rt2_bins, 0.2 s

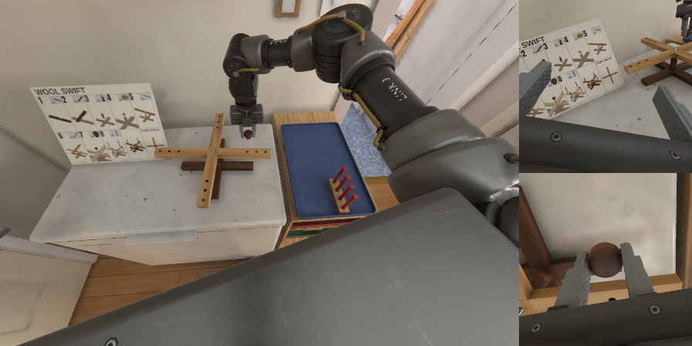R 615 -144 978, 1 0 -100, -25 -97 0, 32. L 410 480 1144, 77 -63 -8, -61 -68 -41, 110. Base. Head -19 57. Camera 116 -22 1485, 52 -18 -84, -32 -95 0

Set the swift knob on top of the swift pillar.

0 122 163 137 128 128 128 255 128 128 128 128 128 128 0 128 128 128 128 128
